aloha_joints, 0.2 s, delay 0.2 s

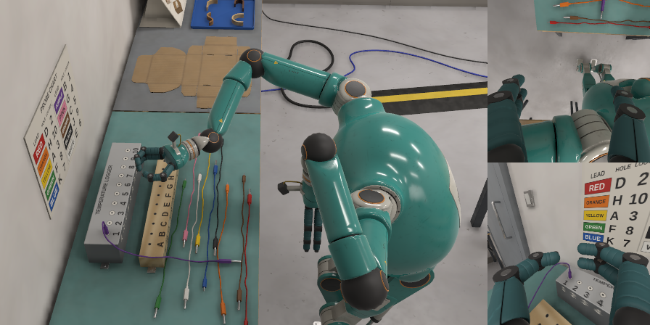R joints 117 49 -99 98 -20 -40 -145, 686 55 271, 80 59 1, 59 -80 1, 23, tips 0 -21 130, 12 20 131, -12 19 131. L joints 115 106 -32 132 -33 115 -17, 224 291 350, 0 0 -100, 0 -100 0, 126, tips 0 75 145, 12 -74 147, -12 -74 147. Torso joints 413. Base. Camera 348 1256 1449, 3 -73 -69, -100 -4 0
[2.009, 1.858, -0.562, 2.302, -0.574, 2.014, -0.302, 1.00, 0.000, 0.075, 0.145, 0.012, -0.074, 0.147, -0.012, -0.074, 0.147, 2.046, 0.862, -1.726, 1.717, -0.350, -0.701, -2.533, 0.18, 0.000, -0.021, 0.130, 0.012, 0.020, 0.131, -0.012, 0.019, 0.131, 0.413, 0.000, 0.000, 0.000]

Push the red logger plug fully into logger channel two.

[2.007, 1.864, -0.563, 2.303, -0.576, 2.012, -0.310, 1.00, 0.000, 0.075, 0.145, 0.012, -0.074, 0.147, -0.012, -0.074, 0.147, 2.046, 0.859, -1.726, 1.714, -0.350, -0.702, -2.533, 0.18, 0.000, -0.021, 0.129, 0.012, 0.020, 0.131, -0.012, 0.020, 0.131, 0.413, 0.000, 0.024, 0.000]
